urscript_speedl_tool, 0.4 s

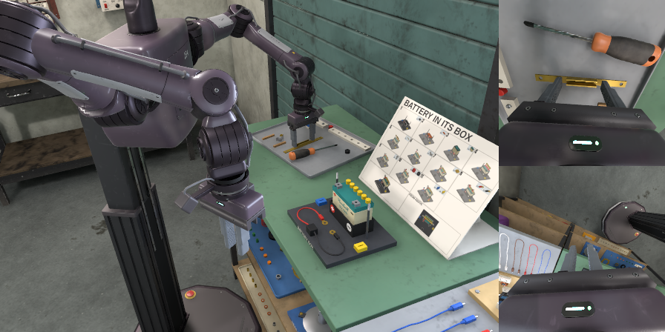R -66 520 578, 0 100 0, -75 -1 66, 21. L 142 789 1438, 0 100 0, -85 0 -53, 75. Base. Camera 814, -4 52 85, 100 8 0

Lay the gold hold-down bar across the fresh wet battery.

speedl(in_tool([0.000, 0.000, 0.000, 0.00, 0.00, 0.00]), a=5) # right
rq_move(207) # right
speedl(in_tool([0.000, 0.000, 0.002, 0.00, 0.00, 0.00]), a=5) # left
rq_move(173) # left
set_base([0.000, 0.000, 0.000])
